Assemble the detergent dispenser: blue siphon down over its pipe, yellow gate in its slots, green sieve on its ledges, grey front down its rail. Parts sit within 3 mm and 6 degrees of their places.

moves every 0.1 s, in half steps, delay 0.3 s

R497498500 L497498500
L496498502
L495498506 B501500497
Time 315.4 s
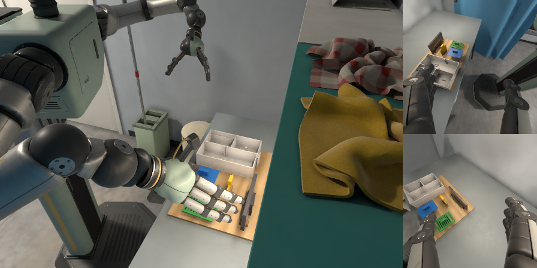C538 R502614350568564536552492415126t500425645i523574647m500574647r477574647e389598306 L487610486488561422401499514126t500576645i523426647m500426647r477426647e434579587

L492500509500498500500 B501500494
L490500512500496500500 B502500492
L487498518500494500500 B502500490
L485498521500494500500 B503500488
L482498524500494500500 B503500485
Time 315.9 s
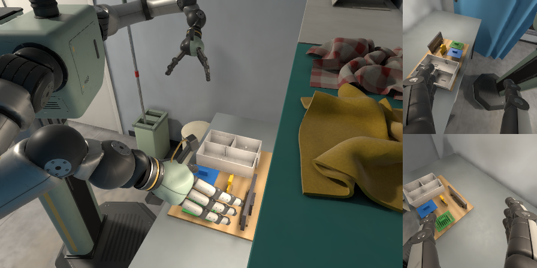C538 R501614349569564535551492414126t500425645i523574647m500574647r477574647e388598306 L487611486488561422401498514126t500576645i523426647m500426647r477426647e434579587

L481498526500494500500 B504500483
L479500527500492500500 B504500481
L477500530500492500500 B505500481
L475498532500492500500 B505500479
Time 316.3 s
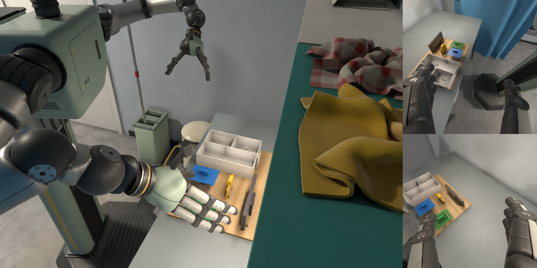C538 R499614344570564532547492412126t500425645i523574647m500574647r477574647e384598306 L487610487488561422401498514126t500576645i523426647m500426647r477426647e433577588

L474498533500492500500 B505500478
L474500533500492500500 B505500477
L474498536500490500500 B505500477
L474498536500490500500 B505500477
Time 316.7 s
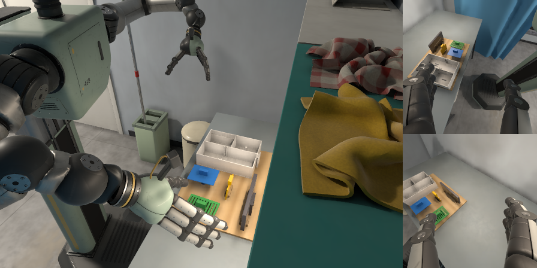C538 R494614337572564528542492409126t500425645i523574647m500574647r477574647e377598306 L487610487488561422401499514126t500576645i523426647m500426647r477426647e433574589

L474500533500492500500 B505499478
L474500533500492500500 B505499478
L475498532500492500500 B505500479
L477498530500492500500 B504500480
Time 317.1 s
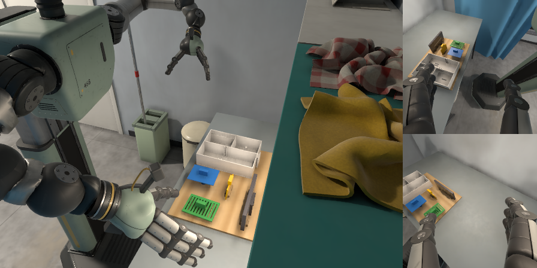C538 R489614330573564523536492407126t500425645i523574647m500574647r477574647e370598307 L487610487489561422401499513126t500576645i523426647m500426647r477426647e430568588

L480498530497492500500 B504500481
L481498526497494500500 B504500483
L483500523500494500500 B504500485
L486500520 B503500487
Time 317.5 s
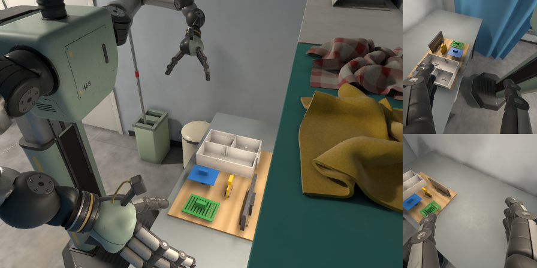C538 R482614322575564518529492405126t500425645i523574647m500574647r477574647e362598307 L487610487489561422401499514126t500576645i523426647m500426647r477426647e428563586

L486498517500496500500 B502500489
L488498514500496500500 B502500491
L492498509 B501500494
L496500505
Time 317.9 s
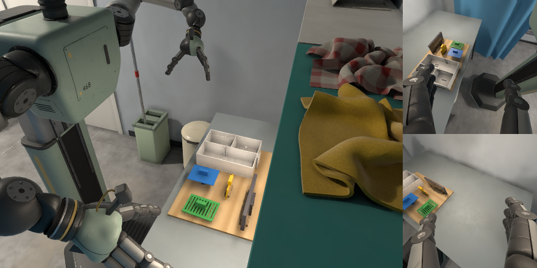C538 R478614318576564514525492403126t500425645i523574647m500574647r477574647e357598308 L487610487488561422401499514126t500576645i523426647m500426647r477426647e427559584

hold
R499498502
hold
hold
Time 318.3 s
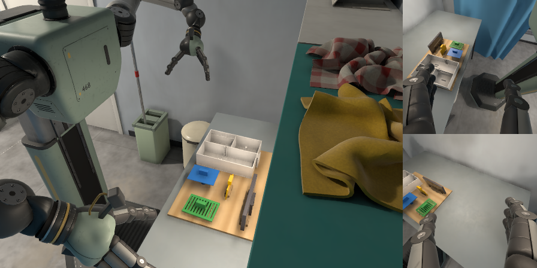C538 R476614316576564513523492403126t500425645i523574647m500574647r477574647e355598309 L487610486488561422401499514126t500576645i523426647m500426647r477426647e426558583

hold
R497496500
R497492500
R499488502e500488500 L497500500e503490500
R499486502e500484500 Le504482501
R499482502e499482502 Le506480500
R497478500e500480500 Le506480500
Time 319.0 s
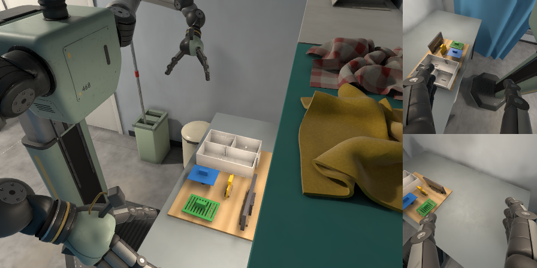C538 R476613316576564513523492403126t500425645i523574647m500574647r477574647e355597309 L487610487488561422401499514126t500576645i523426647m500426647r477426647e426558583

R497474500e500474500 L499500502e506476500
R499472502e500470500 Le508472499
R499468502e500468500 Le510468501
R497464500e500466500 Le511468499
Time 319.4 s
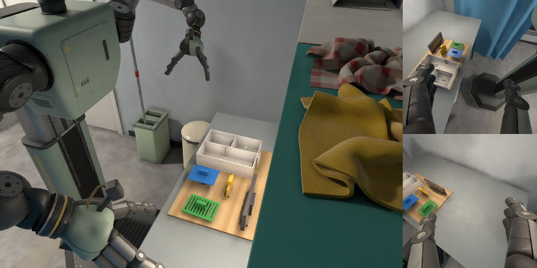C538 R476609316576564513523492403126t500425645i523574647m500574647r477574647e355593309 L487611486488561422401499514126t500576645i523426647m500426647r477426647e427554583

R497462500e500464500 Le513468500
R499460502e500462500 L496500502e513466500
R499458502e500460500 Le514464499
R497456500e500458500 Le516466500
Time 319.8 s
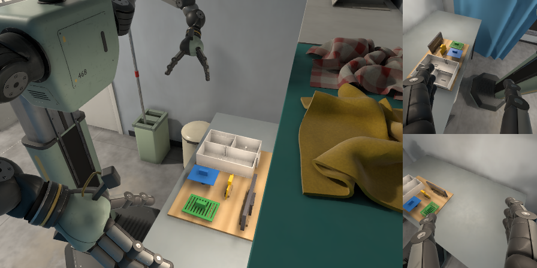C538 R476602316576564513523492403126t500425645i523574647m500574647r477574647e355586309 L487611486488561421401499514126t500576645i523426647m500426647r477426647e429547583

R497456500e500458500 Le518466500
R499454502e500456500 Le518464500
R499454502e500456500 Le520464499
R499454502e500456500 Le520466499
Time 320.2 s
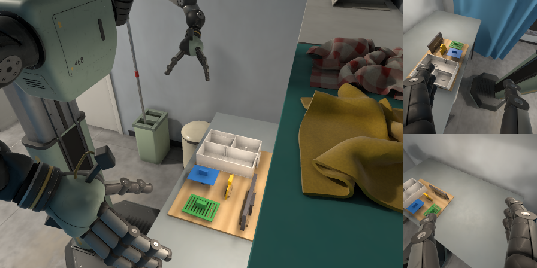C538 R476593316576564513523492403126t500425645i523574647m500574647r477574647e355577308 L486611486488561421401499514126t500576645i523426647m500426647r477426647e432540583

R497456500e500456500 Le520468499
R497456500e500456500 L496498502e520468499
R496456502e500456500 Le520468499
R496458502e500458500 Le521470497
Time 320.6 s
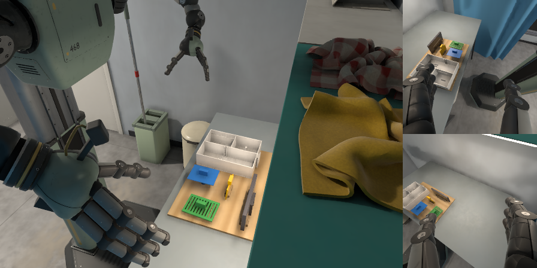C538 R477583316576564513523492403126t500425645i523574647m500574647r477574647e355568308 L487611487488561421401499514126t500576645i523426647m500426647r477426647e437532583

R499460502e500460500 Le521474497
R499462502e500460500 Le521474497
R497464500e499462502 Le518476497
R497466500e500466500 L497498500e515480497
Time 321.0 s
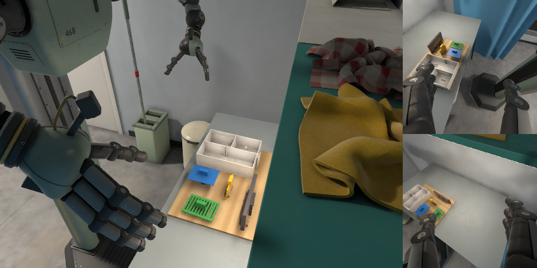C538 R476574316576564513523492403126t500425645i523574647m500574647r477574647e355558309 L486611487488561421401499514126t500576645i523426647m500426647r477426647e441525583

R497472500e501472498 Le514482496
R497474500e501476498 Le513486498
R499476502e500478500 Le510488498
R499482502e500480500 L499496502e508490499
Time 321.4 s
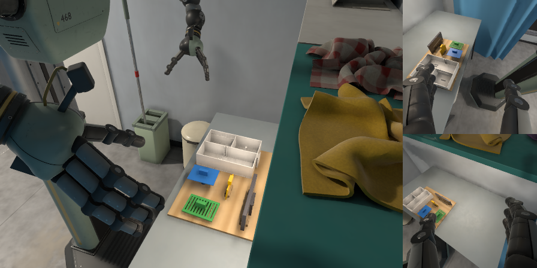C538 R476567316576564513523492403126t500425645i523574647m500574647r477574647e355550309 L487611487488561421401499514126t500576645i523426647m500426647r477426647e445520582

R497486500e500486500 Le507492498
R497488500e501490498
hold
hold
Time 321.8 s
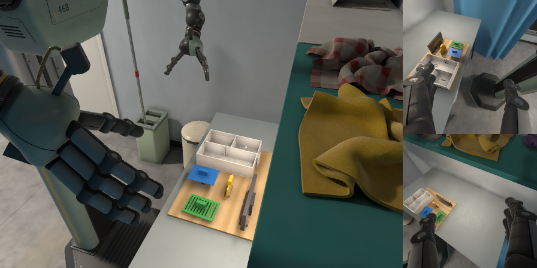C538 R476562316576564513523492403126t500425645i523574647m500574647r477574647e355545309 L487611487488561422401499514126t500576645i523426647m500426647r477426647e448517582

hold
Li500498499r500498499
Li500491496r500491496
Li500483491r500483491
Li500481489r500481489
Li500481487r500481487
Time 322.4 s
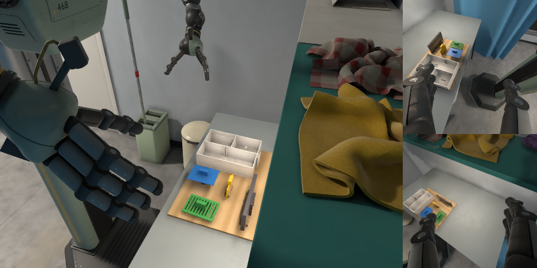C538 R476561316576564513523492403126t500425645i523574647m500574647r477574647e355544309 L487611487488561422401499514126t500576645i523426646m500426647r477426646e448517581

Li500486490r500486490
Li500492494r500492494
hold
Li500499499r500499499
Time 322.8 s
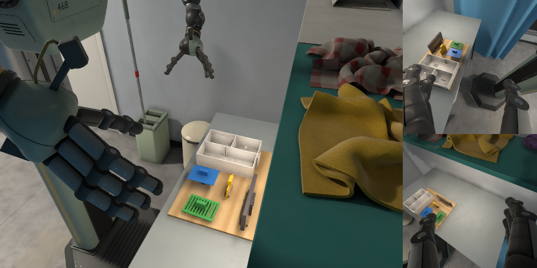C538 R476561316576564513523492403126t500425645i523574647m500574647r477574647e355544309 L487611487488561422401499514126t500576645i523406636m500426647r477406636e448517581

L500500497t500496500m500504500
L506502490501502496500t500493500m500507500
L518506479502504491500t500490500m500510500
L527510465503506487500t500490500m500510500
L534516448505510478500t500491500m500510500
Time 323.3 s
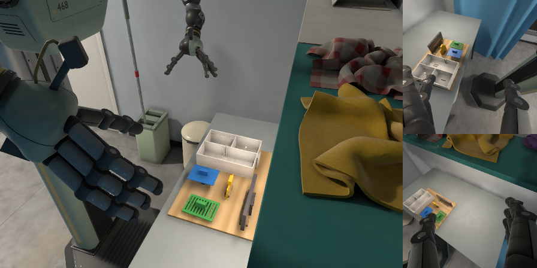C538 R476561316576564513523492403126t500425645i523574647m500574647r477574647e355544309 L487611486488561422401499514126t500575645i523398629m500427647r477398629e448517581

L540524432508516470500t500492500m500510500
L539528420510520461500t500494500m500511500
L533532415515524455500t500494500m500511500
L526532417518528452500t500494499m500511500
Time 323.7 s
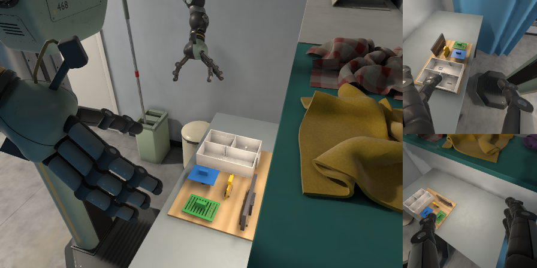C538 R476561316576564513523492403126t500425645i523574647m500574647r477574647e355544309 L493613479491564424402509519106t500563646i523397629m500440647r477397629e456522579

L519532419519530450500t500493499m500511500
R496498502 L511530425519530453500t500492499m500512500e566544441
L506530429521532454500t500491500m500512500
L504530434524534457500t500491500m500512500
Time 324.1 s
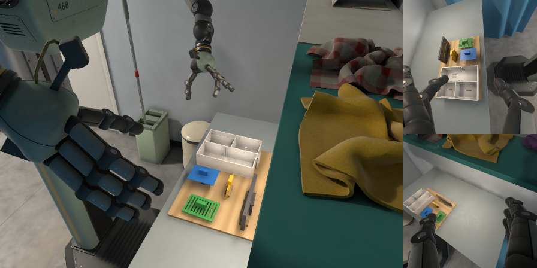C538 R477561316576564513523492403126t500425645i523574647m500574647r477574647e355544309 L501621460499573432415536539086t500556646i523397629m500453647r477397629e471534570

L498530438527536457500t500491500m500512500
L496528441525536458500t500491500m500505500
L491528443527536463500t500491500m500505500
L490528447528536464500t500490500
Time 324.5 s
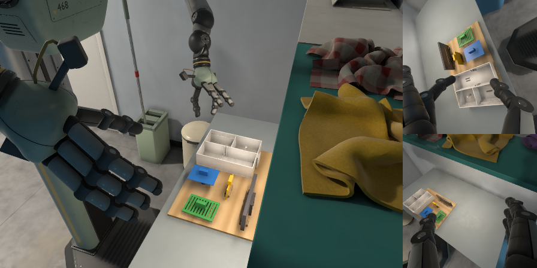C538 R476561316576564513523492403126t500425645i523574647m500574647r477574647e355545309 L503627446509580441440552561066t500549645i523397629m500465647r477397629e485544556

L491528450530536465500t500489500
L485530453532538466500t500495500m500502500e542516386
L484530454533538468500t500494499i500502502m500512497r500502502e535514380
L482532456535538472500t500498500i500501500m500500499r500501500
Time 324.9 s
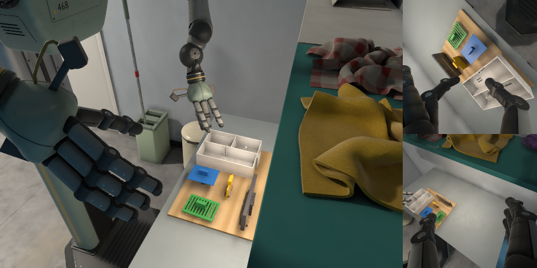C538 R476561316576564513523492403126t500425645i523574647m500574647r477574647e355545309 L503635431521587456481548585046t500537645i523397629m500474647r477397629e495552537

L480536462535538475500t500495500i500501500m500498500r500501500
L482538469530532478500i500499499r500499499
L482542474523524485500m500497501
L486538483515514492500
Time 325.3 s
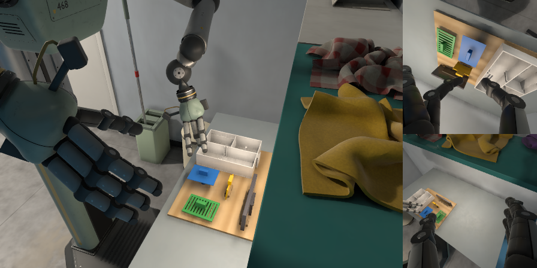C538 R476561316576564513523492403126t500425645i523574647m500574647r477574647e355544309 L500642421532590470517525595032t500531645i523398630m500481645r477398630e503556512

L491532489
L494522498
L494514500
hold
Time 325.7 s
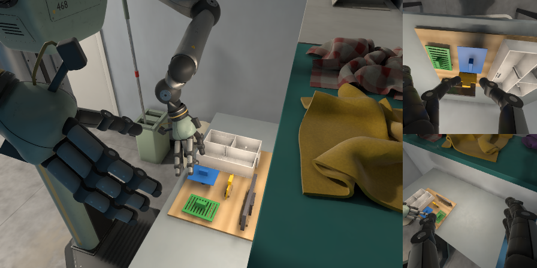C538 R476561316576564513523493403126t500425645i523574647m500574647r477574647e355544309 L496651414538590480537505593034t500527645i523397629m500475647r477397629e502561494

L499500502
hold
hold
hold
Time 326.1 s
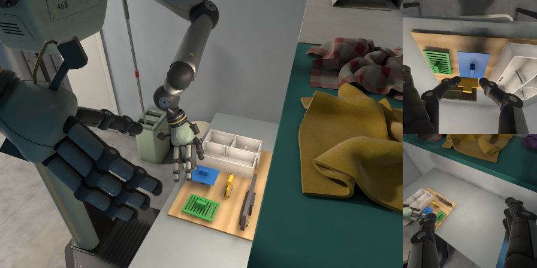C538 R476561316576564513523492403126t500425645i523574647m500574647r477574647e355544309 L496655414538590480537504593034t500527645i523397629m500475647r477397629e501563492

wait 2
L497496503
hold
L499498504
hold
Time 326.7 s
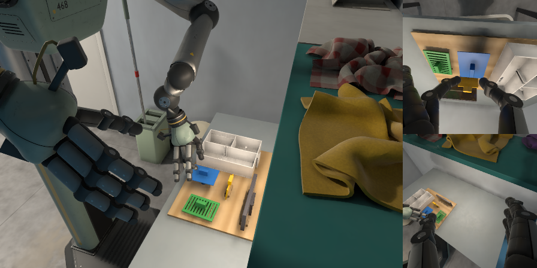C538 R476561316576564513523492403126t500425645i523574647m500574647r477574647e355544309 L496655414538590480537505593034t500527645i523397629m500475647r477397629e501563492

hold
L504506501t500498500m500502500
L511516499t500495500m500505500e504496493
L517524499t500495500m500505500
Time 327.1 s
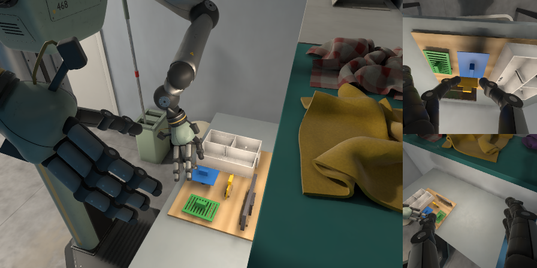C538 R476561316576564513523492403126t500425645i523574647m500574647r477574647e355544309 L496655414538590480537505593034t500527645i523397629m500475647r477397629e501563493

L520528499498498499500t500495500m500505500
L510526501t500495500m500505500
L500524503t500495500m500505500
L497518503t500495500m500505500
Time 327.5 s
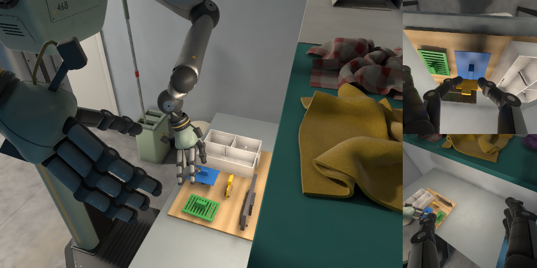C538 R476561316576564513523493403126t500425645i523574647m500574647r477574647e355545309 L499659413538590480537505593026t500523645i523397629m500479647r477397629e501562492

L499510502t500495500m500505500
L500504503t500495500m500505500
Lt500495500m500505500
Lt500495500m500506500
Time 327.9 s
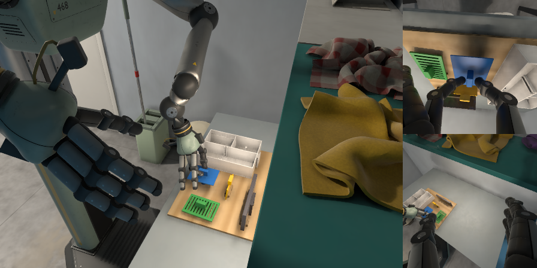C538 R476561316576564513523492403126t500425645i523574647m500574647r477574647e355545309 L500664413539590480536505593015t500518645i523397629m500485647r477397629e500564492

L499498502t500497499i500501501m500506498r500501501
Lt500492496i500505504m500515493r500505504
L499490502t500487493i500506505m500522488r500506505
L500478503t500486493i500506505m500522488r500506505
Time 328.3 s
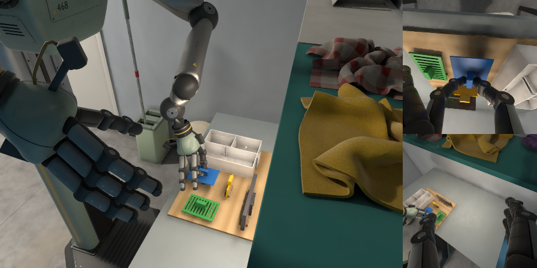C538 R476561316576564513523492403126t500425645i523574647m500574647r477574647e355545309 L500664413539590480536505593008t500514645i523397629m500488648r477397629e500564492

L500460503t500485493i500506505m500522488r500506505
L502448504i500506505m500522489r500506505e510482503
L511442512i500507505r500507505e513474509
L522442524i500507504r500507504
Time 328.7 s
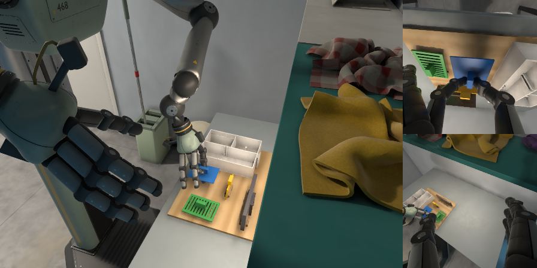C538 R476561316576564513523492403126t500425645i523574647m500574647r477574647e355545309 L500662413539590480536505593006t500513644i523403633m500490646r477403633e500563492

L540452540
L555466553i500506503r500506503
L566480562502502501500i500507504r500507504
L573490568e505462571
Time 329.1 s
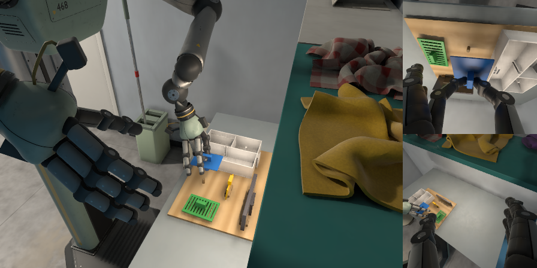C538 R476561316576564513523493403126t500425645i523574647m500574647r477574647e355544309 L504649416539590480536505593006t500513644i523412640m500490646r477412640e503558496

L575496570500502500500i500506503r500506503e501462572
L573498571
L572500570500502500500
L570502566
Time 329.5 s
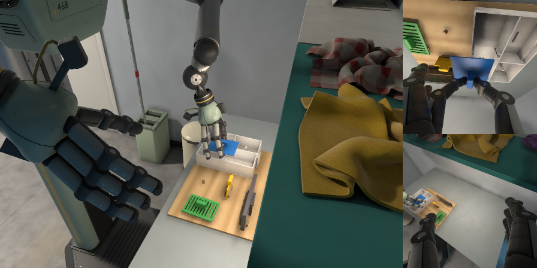C538 R476561316576564513523492403126t500425645i523574647m500574647r477574647e355544309 L517645428538590480537504593006t500513644i523418643m500490646r477418643e506550511

L560504556
L545506546
L529510530
L517514517e500500500
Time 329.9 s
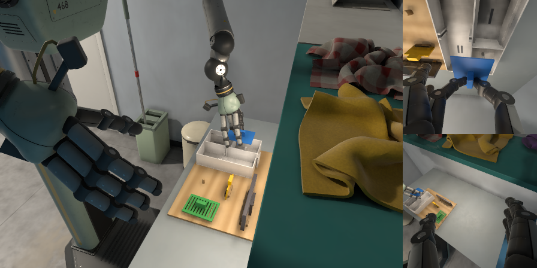C538 R476561316576564513523492403126t500425645i523574647m500574647r477574647e355545309 L535646444538590480538504592006t500513644i523421645m500490646r477421645e504545525

L506512508
L500506503
hold
hold
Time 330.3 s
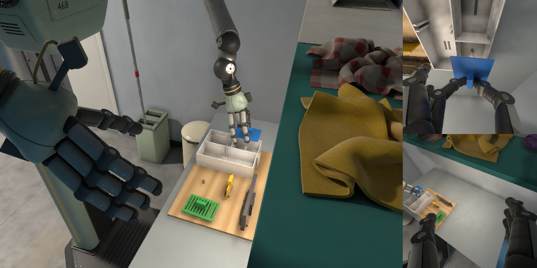C538 R476561316576564513523492403126t500425645i523574647m500574647r477574647e355545309 L541648450538590480538504592006t500513644i523421645m500490646r477421645e502544529

hold
L499502502498502499500
L498508499
L498516499498502499500
L497520500
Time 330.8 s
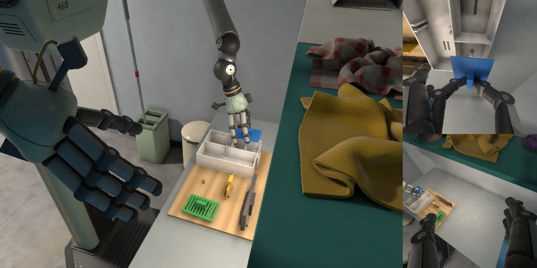C538 R476561316576564513523492403126t500425645i523574647m500574647r477574647e355545309 L541649450538590480538504592006t500513644i523421645m500490646r477421645e502544529

L497520500
L499518502
L499516502
L497516503
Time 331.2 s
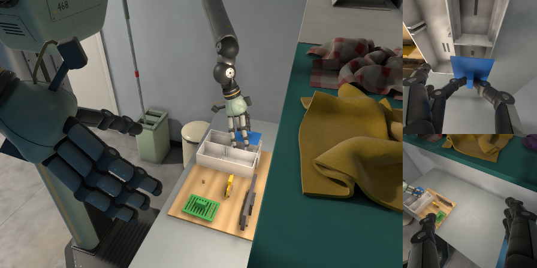C538 R476561316576564513523492403126t500425645i523574647m500574647r477574647e355545309 L541653449538590479540505592006t500513644i523421645m500490646r477421645e502546529

L499512502
L499508502
hold
hold
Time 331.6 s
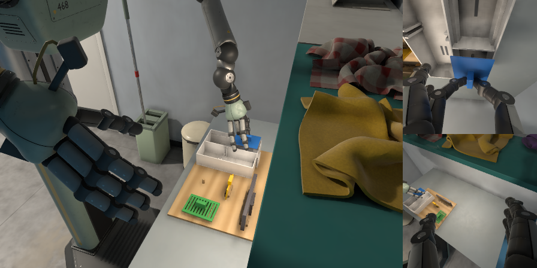C538 R476561316576564513523492403126t500425645i523574647m500574647r477574647e355545309 L541657449538590479540505592006t500513644i523421645m500490646r477421645e502548527

hold
L500506503
L500514503
L499520502
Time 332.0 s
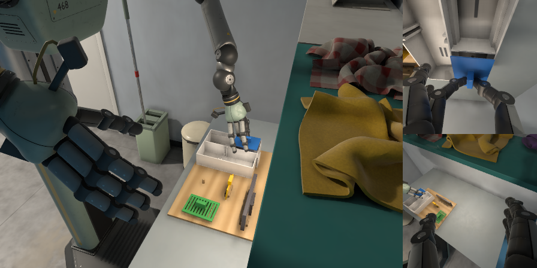C538 R476561316576564513523492403126t500425645i523574647m500574647r477574647e355545309 L541658449539590479540505592006t500513644i523421645m500490646r477421645e502549527

L499520502
L500516503
L497512503
L497506503
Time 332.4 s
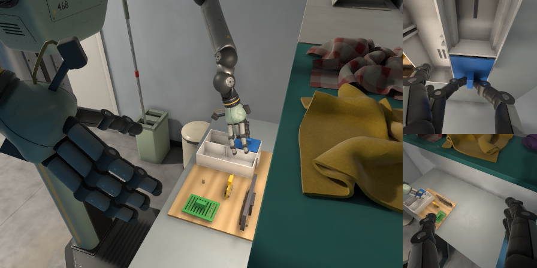C538 R476561316576564513523492403126t500425645i523574647m500574647r477574647e355545309 L541661449538590479540505592006t500513644i523421645m500490646r477421645e501551526

hold
hold
hold
Lt500493497m500512495
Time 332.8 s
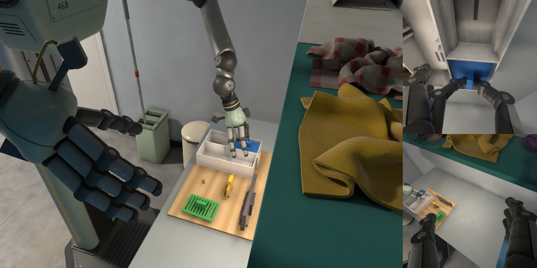C538 R476561316576564513523492403126t500425645i523574647m500574647r477574647e355545309 L541663449539590478540505592006t500513644i523421645m500490646r477421645e501552525

L499500502t500501500m500501500
Lm500499500
hold
Lt500501500m500499500
hold
Lt500505500i500498499m500495500r500498499
L497496503t500503500i500493497m500497500r500493497
L497486503t500505500i500489494m500495500r500489494e504488501
L499474502t500507500i500486492m500493500r500486492
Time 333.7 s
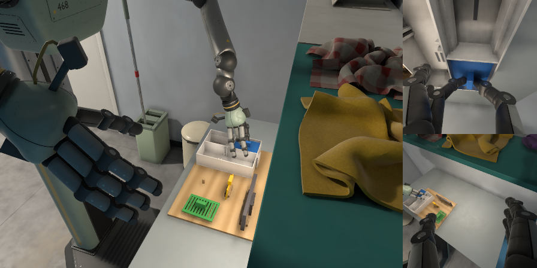C538 R476561316576564513523492403126t500425645i523574647m500574647r477574647e355545309 L541664449538590479540505592011t500516645i523421645m500487647r477421645e501552525

L498460496t500510500i500488492m500490500r500488492
L495450488t500511500i500489492m500489500r500489492
L486454470500498500500t500510500i500495496m500490500r500495496
L478464449t500506500
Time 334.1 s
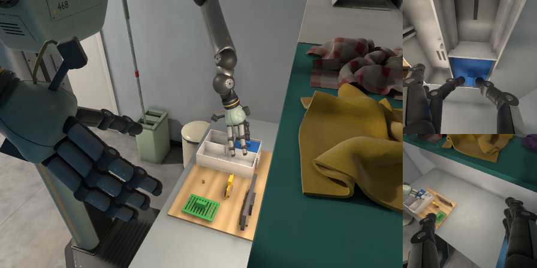C538 R476561316576564513523492403126t500425645i523574647m500574647r477574647e355545309 L541661449539590478540505592021t500521645i523411640m500482647r477411640e501550526

L468478427503498500500i500496496r500496496e519504435
L461488414i500496496r500496496e517514412
L460494405503496500500e511522404
L459498404503496500500i500498498r500498498e505526399
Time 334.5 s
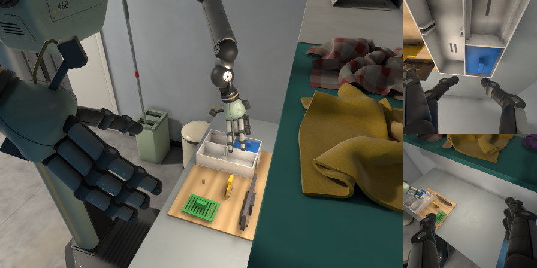C538 R476561316576564513523492403126t500425645i523574647m500574647r477574647e355545309 L538652442539590479539505592043t500532645i523401633m500470647r477401633e503548524

L458500408503496500500e498526398
L461502414e491524403
L466506426501498498500i500497498r500495495
L474512444
